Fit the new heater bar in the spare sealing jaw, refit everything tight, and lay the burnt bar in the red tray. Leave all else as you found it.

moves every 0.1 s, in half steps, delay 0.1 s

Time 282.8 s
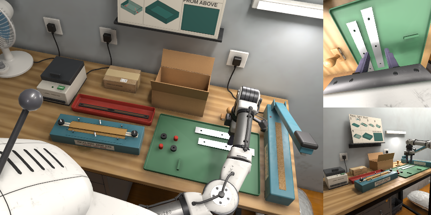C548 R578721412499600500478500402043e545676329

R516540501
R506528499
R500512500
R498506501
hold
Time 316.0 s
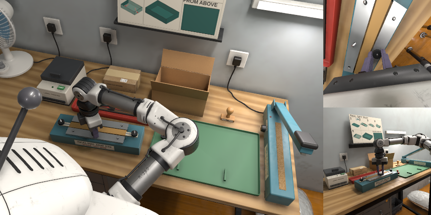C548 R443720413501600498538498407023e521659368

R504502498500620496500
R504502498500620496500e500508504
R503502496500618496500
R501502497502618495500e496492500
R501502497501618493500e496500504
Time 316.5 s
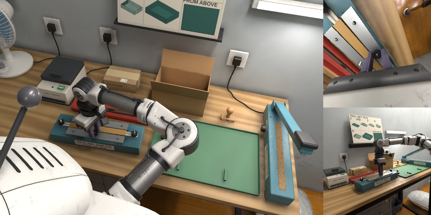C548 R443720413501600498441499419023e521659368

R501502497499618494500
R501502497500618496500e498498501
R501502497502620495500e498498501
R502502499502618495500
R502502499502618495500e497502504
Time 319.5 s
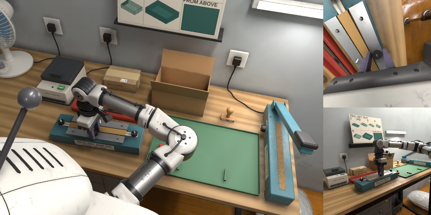C548 R443720413502600497479498402032e522673372

R500500500497380504500e501490497
R500498500497380504500e501490497
R500500500497380504500e501508502
R500502500497380504500e503494496
R500500500497380504500e501490497
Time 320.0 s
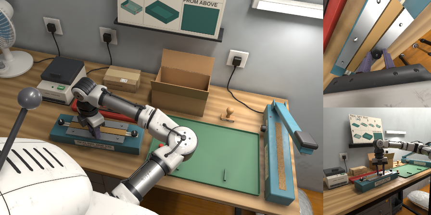C548 R444720413502600497574497433032e522675372

R500498500497380504500e502502499
R500500500497380504500e501512502
R500502500497380504500e503492496
R500500500497380504500e502498499
R500498500497382504500e503510501
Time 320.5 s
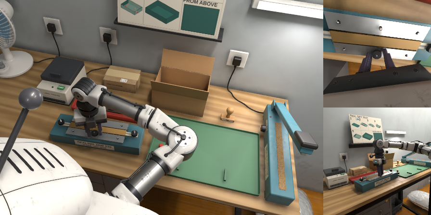C548 R443720413503600498595498530032e522674372

R500500500497388504500
R500500500499426503500
hold
hold
R500502500500500500500
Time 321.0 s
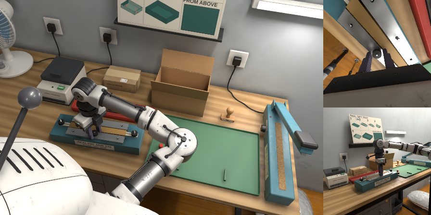C548 R444720413502600498559500581032e522678373

hold
hold
R498498501500502500484
R498498501500510500500
R498498501500548500500e497484499
R500500500501590497500
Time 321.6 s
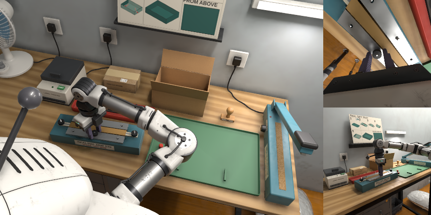C548 R443720413502600498561500579032e522677373

R502500499503614496500e499470494
R500500500503618496500e502466490
R500500500503618496500
R500500500502620495500e497468495
R502500499502620495490
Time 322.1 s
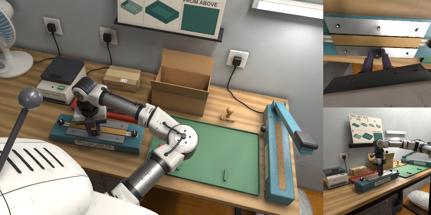C548 R443720413501600498600499502023e522671371

R502500499501620493500e495462494
R502500499501618493500e492458493
R500500500501620493500
R500500500501620493500e488458495
R500500500501620493500
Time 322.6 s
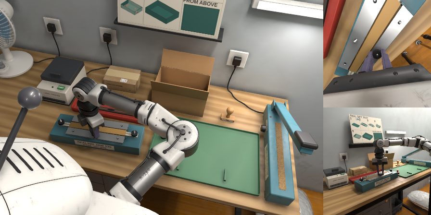C548 R443720413501600498552498415023e522663369

R500500500502618495500e496488500
R500500500500618496500
R500500500501620497500e502512504
R500500500502620495500
R500500500502620495500
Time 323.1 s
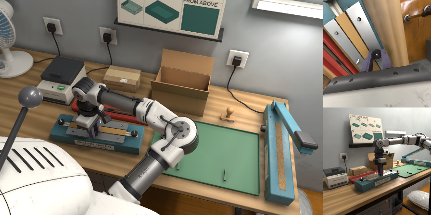C548 R443720413502600498453499411023e521659368

R500500500502620495500e500500500
R500500500503620496500
R500500500504620496500e500502500
R500500500504620494500e498494501
R500500500502618495500
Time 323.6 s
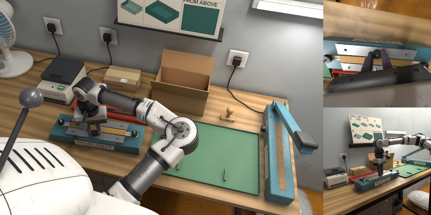C548 R443720413501600498400501495023e521659368

R502500499502618495500e497502504
R502500499501620493500
R500500500501620493500e498508505
R500500500501620493500
R500500500502620495500
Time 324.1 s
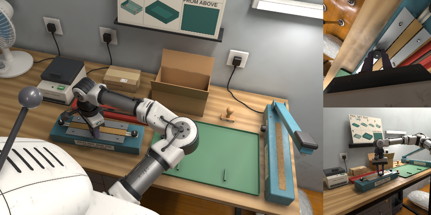C548 R443720413501600498445502583023e521659368

R502500499502612495510
R502500499500574496509
R502500499499526498500
R500500500498462501500
R500500500498412501500e505528511
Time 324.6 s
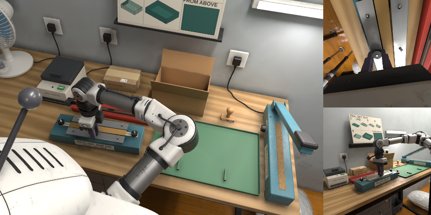C548 R443720413502600498515502599023e520655367

R500500500497384504500
R500500500497380504500e505536511
R500502500497380504500
R500500500497380504500e501534511
R500500500497380504500
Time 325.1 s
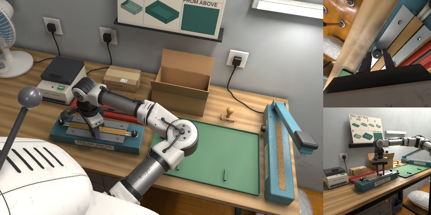C548 R443720413502600498432503573032e521664370

R500500500497380504500e500530509
R500502500499380503500
R500500500499380503500e499526507
R498500501497380504500
R500500500497380504500e496526509
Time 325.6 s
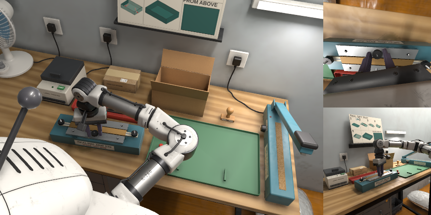C548 R443720413502600498402501478032e522672372

R500500500497380504500e498500501
R500500500497380504500e501488497
R500500500497380504500e500498500
R500500500497380504500e499508503
R500500500499382503500e499490498
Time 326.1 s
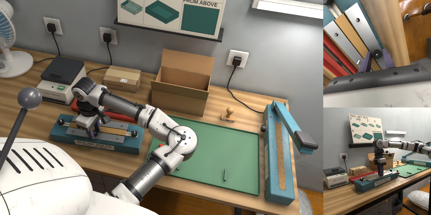C548 R443720413502600497470498405032e522674372

R500500500499382503500e501490497
R500500500497380504500
R500500500497380504500e499508503
R500500500497380504500e501490497
R500500500497380504500e503492496
